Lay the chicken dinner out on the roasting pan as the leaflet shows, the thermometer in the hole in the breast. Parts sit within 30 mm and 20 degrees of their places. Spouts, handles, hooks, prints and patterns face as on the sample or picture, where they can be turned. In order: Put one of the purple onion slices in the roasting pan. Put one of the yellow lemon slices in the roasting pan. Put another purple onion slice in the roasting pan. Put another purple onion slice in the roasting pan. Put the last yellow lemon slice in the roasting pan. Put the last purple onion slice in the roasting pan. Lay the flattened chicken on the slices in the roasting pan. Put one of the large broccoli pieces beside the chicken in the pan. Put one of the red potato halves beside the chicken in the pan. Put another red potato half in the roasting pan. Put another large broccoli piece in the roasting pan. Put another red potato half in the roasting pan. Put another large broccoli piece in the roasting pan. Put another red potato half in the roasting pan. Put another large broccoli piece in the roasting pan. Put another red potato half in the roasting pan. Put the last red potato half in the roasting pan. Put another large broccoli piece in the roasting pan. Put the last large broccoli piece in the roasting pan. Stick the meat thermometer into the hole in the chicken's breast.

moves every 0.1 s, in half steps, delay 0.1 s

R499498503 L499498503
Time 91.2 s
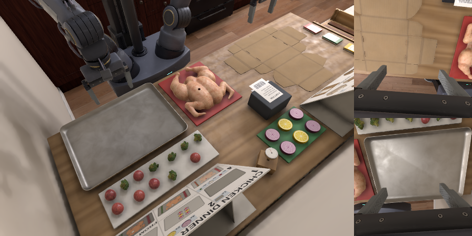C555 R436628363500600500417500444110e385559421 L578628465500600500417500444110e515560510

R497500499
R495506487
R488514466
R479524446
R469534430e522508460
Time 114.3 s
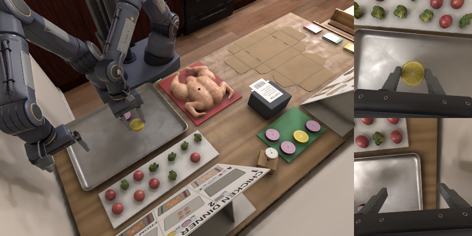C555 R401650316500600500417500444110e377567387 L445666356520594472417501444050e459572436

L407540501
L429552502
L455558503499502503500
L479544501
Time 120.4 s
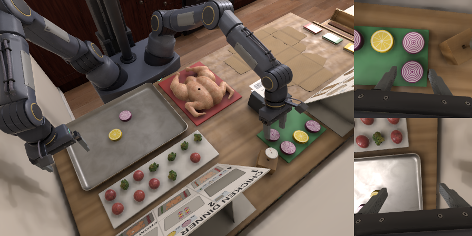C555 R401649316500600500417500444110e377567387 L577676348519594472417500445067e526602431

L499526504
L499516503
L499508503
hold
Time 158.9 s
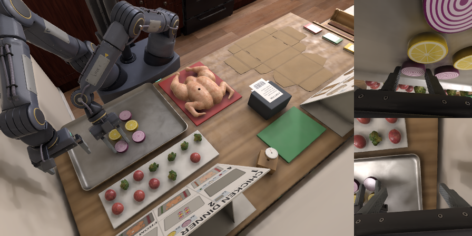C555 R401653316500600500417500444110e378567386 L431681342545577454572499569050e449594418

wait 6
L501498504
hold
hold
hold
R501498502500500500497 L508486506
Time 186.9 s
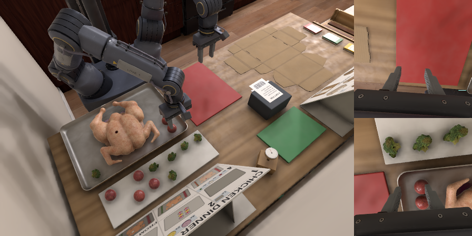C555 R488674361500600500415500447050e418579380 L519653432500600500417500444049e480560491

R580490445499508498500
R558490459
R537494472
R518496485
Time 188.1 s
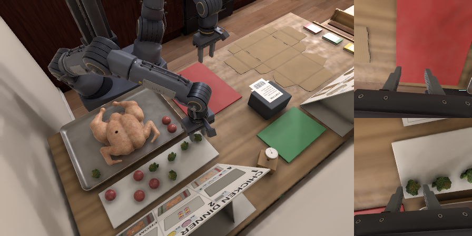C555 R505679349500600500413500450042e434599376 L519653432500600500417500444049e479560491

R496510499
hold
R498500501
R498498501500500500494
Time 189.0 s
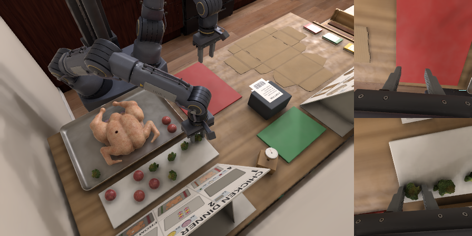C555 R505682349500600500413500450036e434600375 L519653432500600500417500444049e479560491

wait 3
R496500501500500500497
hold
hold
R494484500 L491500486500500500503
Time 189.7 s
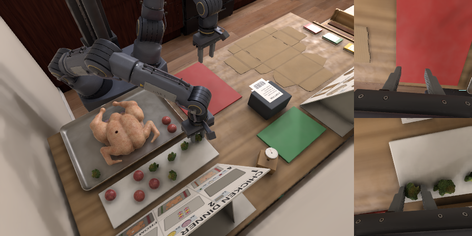C555 R505682349500600500413500450032e434600375 L519653432500600500417500444049e479560491

R489466498 L482504468
R468446492 L471506440499502498500
R440436487 L461510418497504499500
R415444481499502498500 L457512407495504498500
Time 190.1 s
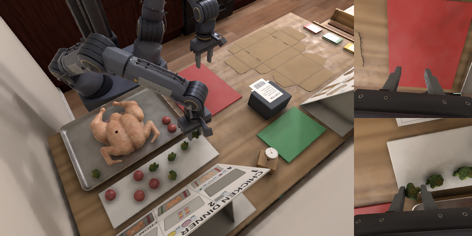C555 R500674348500600500413500450032e431595375 L515654423500600500417500445050e481559485

R401460477500504500500 L455514401495506498500
R394476476 L454512399494506496500
R394488476500504500500 L454512399492506496500e491502419
R390492477500504500500 L454514398492508496500
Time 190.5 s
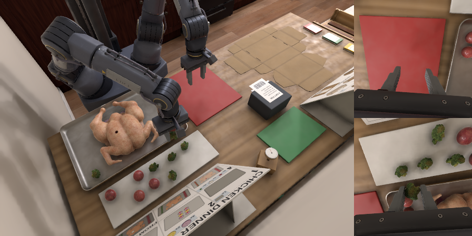C555 R479667343500600500412500452032e415581374 L505658401502600496415500448052e482559469

R388494477501504502500 L454514399492508496500
R390494475e421472493 L454514399492508496500
R395496477500502500500 L458512403493508498500
R392496476500504500500 L456512399493506498500
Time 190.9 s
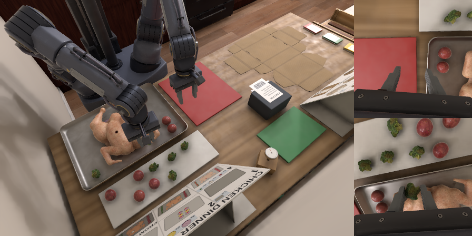C555 R456666337500600500411500454032e397572373 L496661379504600492412500453052e479561451

R392496476 L457512401492506496500
R392496476501504502500 L455512401492508496500
R395498477 L458514403493508498500
R397504477500504500500 L458512403493506498500
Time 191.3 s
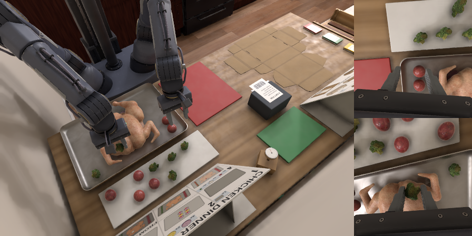C555 R432665332500600500410500457032e381567374 L486664356506599487409500458052e474567434

R395514477500504500500 L457512401492506496500
R402530479 L458512403492508496500
R411548482501502502500 L459514402493508498500
R437562488 L459514400493508498500
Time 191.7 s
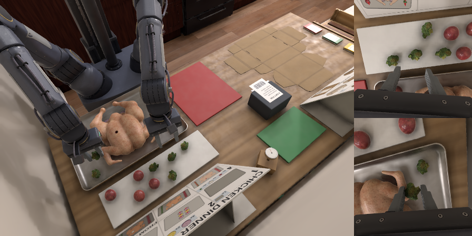C555 R410670326501600500409501459032e370566376 L477667334507598482407500463052e469577419

R464564494 L457512401493506498500
R484546497 L458512404493506498500
R496524501498500501515 L463510413
R499510504 L474506437
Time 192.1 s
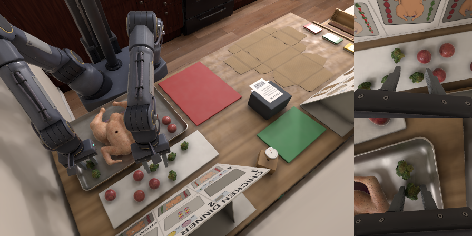C555 R403682324500600500409500459032e370569371 L468671312507597479406500467052e463593404

L484504461
L493500481
R501500502 L499498496
L501496502497500499500
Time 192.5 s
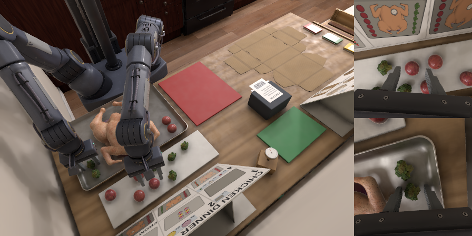C555 R403683325500600500409500459047e370569370 L464672304507597478406500467052e460607396

hold
hold
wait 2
R501498504 L501498504
R504496505 L502498506
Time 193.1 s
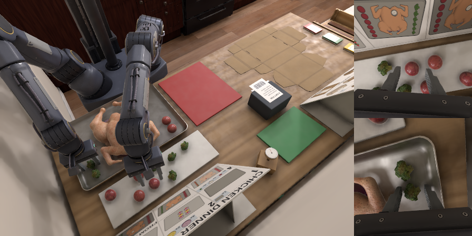C555 R403683324500600500409500459047e371569370 L464672304508597477406500467052e459607396

L505498507
L502498506
hold
hold
L501514502
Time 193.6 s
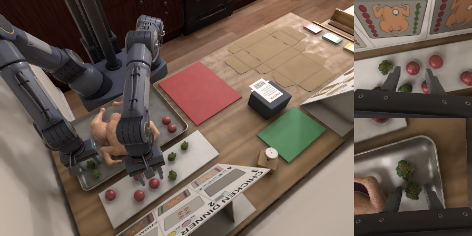C555 R403683325500600500409500459047e371569370 L465672305508597477406500467052e460606397

L503532501
L503542503
L501542504
L499526503
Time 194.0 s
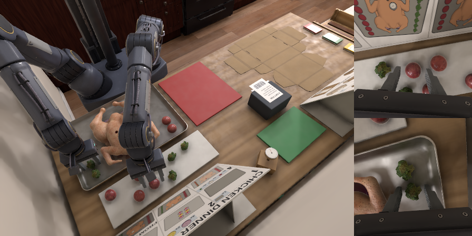C555 R403683325500600500409500459047e371569370 L465678305508597477406500467052e460608396

L499510503
hold
hold
L501498504500502500494
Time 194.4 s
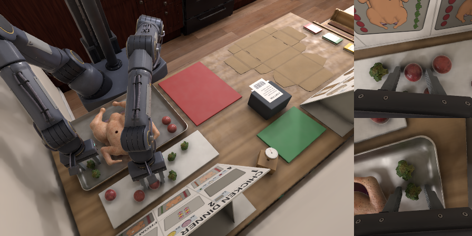C555 R403683325500600500409500459047e371569370 L465681305508597477406500467052e460609395

hold
L501500502
hold
L499498504500500500494
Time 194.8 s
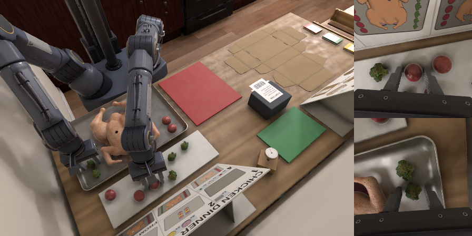C555 R403683325500600500409500459047e371569370 L465682305508597477405500468046e460609395

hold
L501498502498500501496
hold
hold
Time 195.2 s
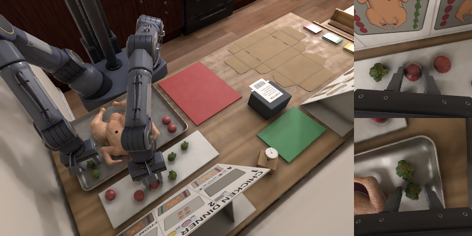C555 R403683325500600500409500459047e371569370 L465681305508597477405500468038e460609395

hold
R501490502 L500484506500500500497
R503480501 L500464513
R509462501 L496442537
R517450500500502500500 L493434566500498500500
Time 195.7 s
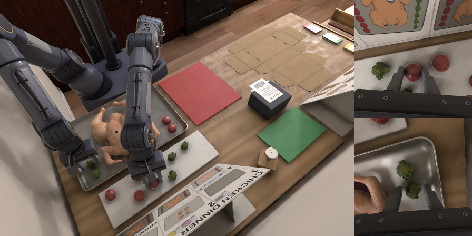C555 R403681324500600500409500459047e370568371 L465678306508597477405500468037e460606396

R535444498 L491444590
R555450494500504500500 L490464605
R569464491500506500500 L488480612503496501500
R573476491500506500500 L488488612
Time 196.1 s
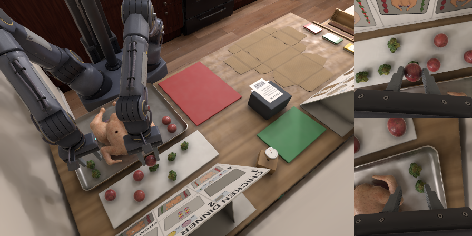C555 R411670323500600500408500461047e371567374 L463667323508597476406499467038e461583411

R577486490500506500500 L487494615502496499500
R579494489500508500500 L488496617
R581502489500508500500 L488496617500496500500
R581504489499506498500 L488496617
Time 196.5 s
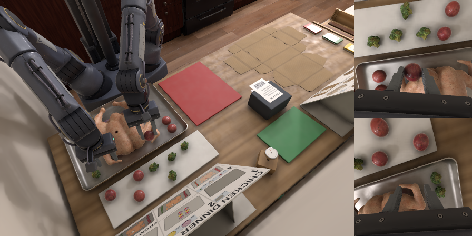C555 R427667321500600500406500466047e381570370 L460665347508597477407499464037e460568428

R578506488497506499500 L488496617502496499500
R578506488498508501500 L487498615
R579508489500508500500 L487504615503496501500
R579506489499506498500 L488512612
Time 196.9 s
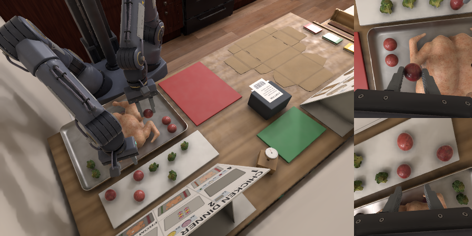C555 R445669318500600500404500471047e393576366 L457664372509597477407499462037e460559447

R578506488499506498500 L487530608502498499500
R576506488500508500500 L489548597
R576508488498508501500 L493560570502498499500
R576508488497506499500 L495566546
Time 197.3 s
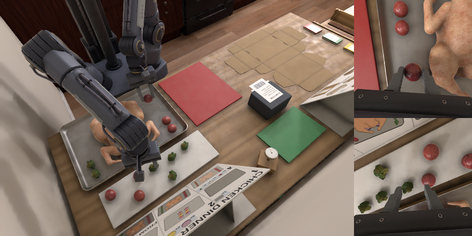C555 R462670315500600501403500476047e406584363 L454671395509597477408499460037e461556459

R568506489499504498500 L497550522
R556504491 L496528508500500500512
R541502496 L499512503
R523500498
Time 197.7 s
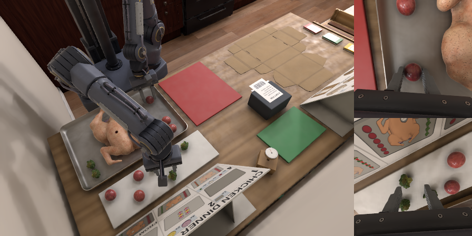C555 R477672312500600500402500479047e419596361 L454682401509597478408500460037e455557453

R511500500 L498500501
R503500501500502500500 L498500501
hold
hold
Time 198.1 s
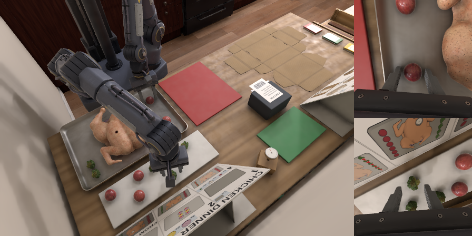C555 R481672312500600500402500480047e421600361 L454682401509597478408500460049e454558452

hold
hold
R498498501
hold
R497498499 L498500501
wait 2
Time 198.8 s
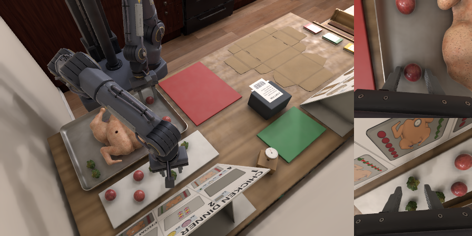C555 R481672311500600500402500480047e421600361 L454683401509597478408500460049e454558452

hold
R497514503
R497530503500498500500
R499542503
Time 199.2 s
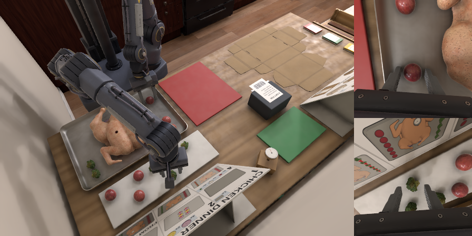C555 R480674312500600500402500480047e421600361 L454683401509597478408500460049e454558452

R501542502
R499528503
R499510503
hold
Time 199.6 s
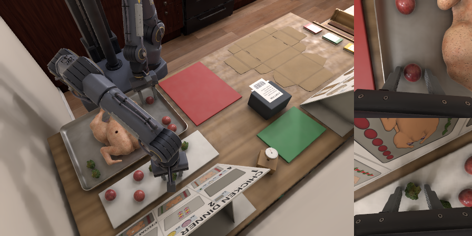C555 R480682312500600500402500479047e422603360 L454683400509597478408500460049e454558452

hold
R498498501499500498494
R498500501
hold
R499500503500500500494
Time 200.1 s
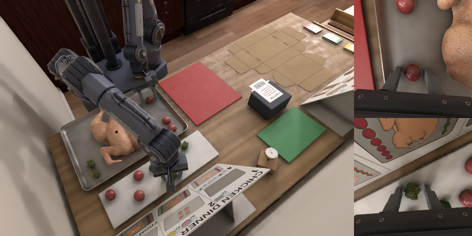C555 R480682312501600500402501479041e422602360 L454683400509597478408500460049e454558452

hold
R501498502498500501494
hold
hold
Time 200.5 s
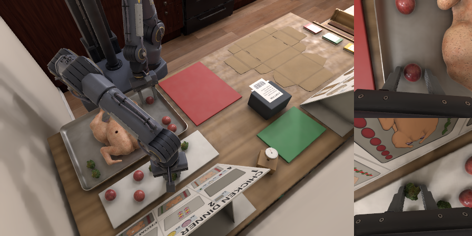C555 R480682312500600500402500479033e422602360 L454683400509597478408500460049e454558452

hold
hold
R496484501 L498488501
R491468503 L499474498
R472450510 L498454488
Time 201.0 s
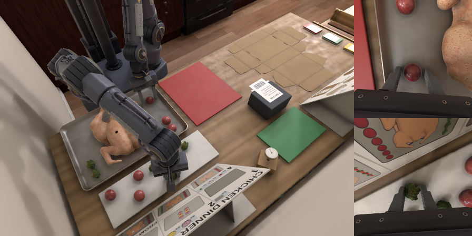C555 R480681312500600500402500479032e422602360 L454682400509597478408500460049e455557453

R449442518500498500500 L498440475500502500503
R423452523502496499500 L495438455501506502500
R407472526503494501500 L495446436503512501500
R401486526501492502500 L496462421504516501500
